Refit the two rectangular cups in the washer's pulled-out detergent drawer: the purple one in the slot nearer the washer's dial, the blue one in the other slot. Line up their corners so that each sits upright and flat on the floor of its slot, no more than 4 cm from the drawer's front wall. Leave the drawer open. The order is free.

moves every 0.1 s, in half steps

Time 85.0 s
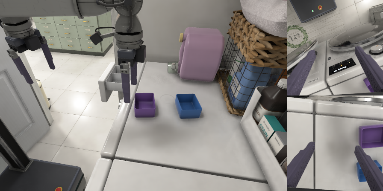C538 R493579358500600500516500599080e469517355 L416579381499599511544491589080e396517385

R503506499 L503504499500500500460
R495506497 L518504505500498500460
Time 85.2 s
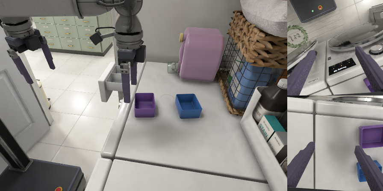C538 R493579358500600500516500599080e469517355 L416579381499599511544491589080e396517385

R482506492 L543504513498494499460
R467506489 L571504521497488501500
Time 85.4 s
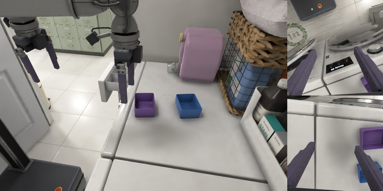C538 R490579357500600500516500599080e467517355 L422579383499600510541492591070e399517387

R459506486 L590504528497486501461
R454506483 L600504533498484499500
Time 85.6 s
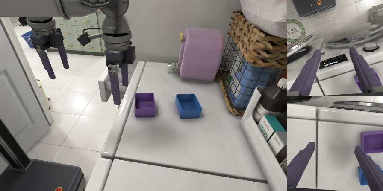C538 R485579356501600500516500599080e462517353 L432579386498600508536493593052e409517389

R452506482 L600504533497484498500
R450504483 L602504534497484498500
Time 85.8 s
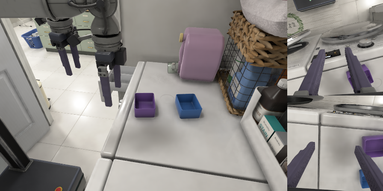C538 R479579354501600500516500599080e457517352 L443579390498600507530494595036e419517392

R452504484 L600504533498484499500
R453504485 L603504533498484499500
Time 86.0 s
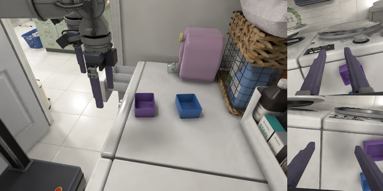C538 R474579352501600500516500599080e451517350 L454579394497600506524495597036e430517395

R453504485 L603504533497484498500
R452504484 L602504534497484496500
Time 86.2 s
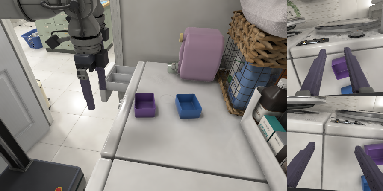C538 R468579350501600500516500599080e445517349 L465579397498600504518497598036e440517399

R452504482 L600504533499484497500
R452504482 L600504531498484499500
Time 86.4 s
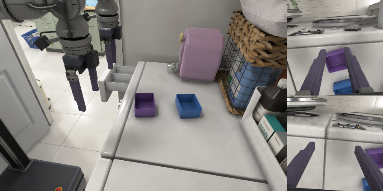C538 R463579349501600500516500599080e440517347 L476579401498600503512497599036e450517402

R452504482 L603504533497484498500
R454504483 L600504533497484498500
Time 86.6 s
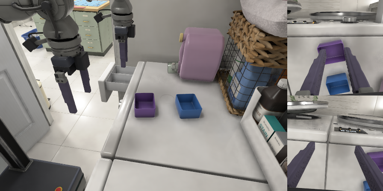C538 R457579347501600500516500599080e435517346 L487579405499600502506498600036e461517405

R452504484 L602504534497484496500
R459504486 L587504528499486497500
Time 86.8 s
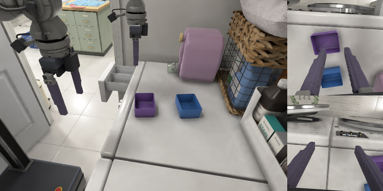C538 R452579345501600500516500599080e429517344 L497579409500600501500499600036e472517409

R471504491 L563504519498490499500
R483504493 L537504512
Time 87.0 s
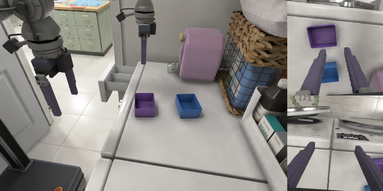C538 R449579344501600500516500599080e425517343 L503579411499600500497500600036e479517412

L516504504
hold
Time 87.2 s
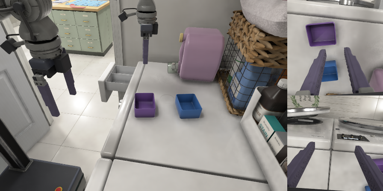C538 R448579344501600500516500599080e424517343 L504579411500600500497500600036e480517412

hold
hold
hold
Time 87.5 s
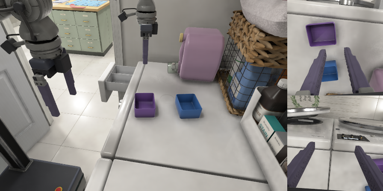C538 R448579344500600500516500599080e424517343 L504579411500600500497500600036e480517412

R503508499 L503508499
R503518499e496514500 L503518499e493514501
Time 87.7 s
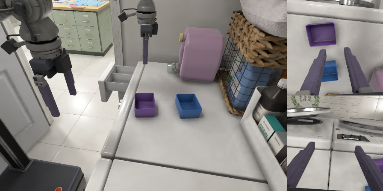C538 R448580344500600500516500599080e425517343 L504580411500600500497500600036e480517412

R503532499e496528500 L503532499e493528501
R503544499e496538500 L503546499e493538501
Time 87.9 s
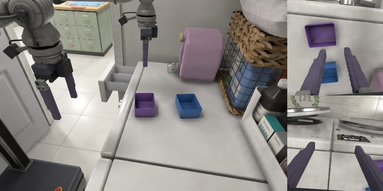C538 R449583344500600500516500599080e425520343 L504583411500600500497500600036e480520412

R503556499e495544502 L503556499e493544501
R503562499e495544502 L503562499e493544501
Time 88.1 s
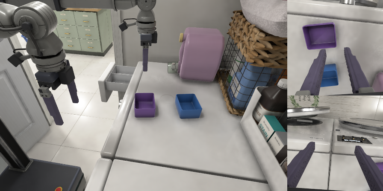C538 R449588344500600500516500599080e425525343 L504588411500600500497500600036e480525412

R503560499e495544502 L503562499e493544501
R501560498e495542502 L503562499e493542501
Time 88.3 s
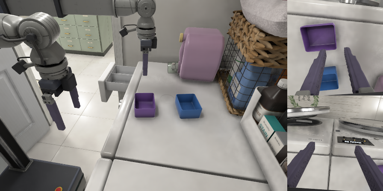C538 R449593344500600500516500599080e425530343 L504593411500600500497500600036e480530412

R501562498e495544502 L501564498e493544501
R503560499e496544500 L501560498e493544501
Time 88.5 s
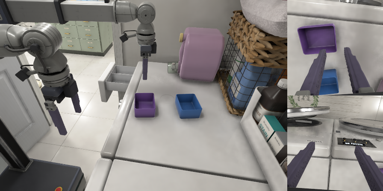C538 R448598344500600500516500599080e424535343 L504598411500600500497500600036e480535412

R503562499e496544500 L503562499e493544501
R503560499e495544502 L503562499e495544502
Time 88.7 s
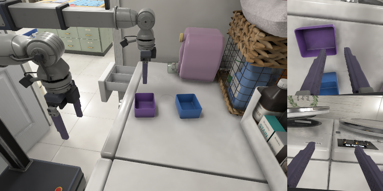C538 R449603344500600500516500599080e425540343 L504603411500600500497500600036e480540412

R503560499e495544502 L503562499e493544501
R503560499e495544502 L503560499e493544501
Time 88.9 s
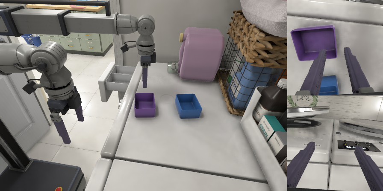C538 R449608344500600500516500599080e425545343 L504608411500600500497500600036e480545412

R500552500e495544502 L503552499e493544501
R500538500e495534502 L501540498e493534501
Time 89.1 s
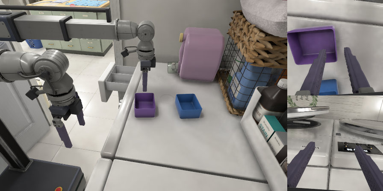C538 R448613344500600500516500599080e424550343 L504613411500600500497500600036e480550412

R503520499
hold
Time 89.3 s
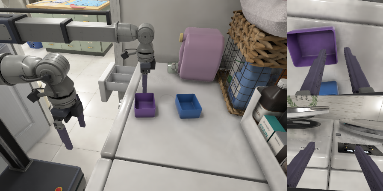C538 R449614344500600500516500599080e424552343 L504614411500600500497500600036e480552412

hold
hold
hold
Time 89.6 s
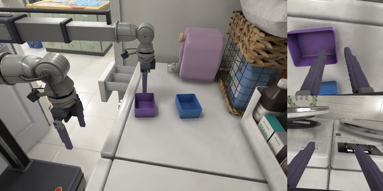C538 R449614344500600500516500599080e425552343 L504614411500600500497500600036e480552412

R501508498 L502508501
R501520498e496516500 L502522501e495516502
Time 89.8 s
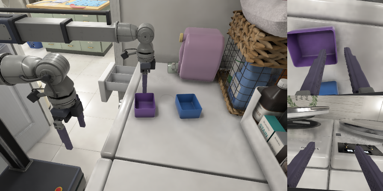C538 R448615344500600500516500599080e424552343 L504615411500600500497500600036e480552412

R503538499e496532500 L503538499e495532502
R503550499e497542501 L503552499e493542501
